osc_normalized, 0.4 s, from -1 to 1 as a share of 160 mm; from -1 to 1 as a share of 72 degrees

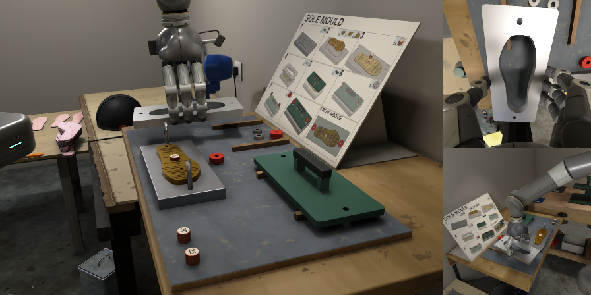R 446 326 86, 4 3 -100, 47 -88 -1, 103, tips 0 -65 176, 30 61 178, 0 61 178, -30 61 178. Base. Camera 821 -501 332, -31 88 -36, 95 32 -3

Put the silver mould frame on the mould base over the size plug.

[0.099, -0.306, 0.189, -0.004, 0.020, -0.339, -0.16, 0.000, 0.000, 0.000, 0.000, 0.000, 0.000, 0.000, 0.000, 0.000, 0.000, 0.000, 0.000, 0.000, 0.000, 0.000]
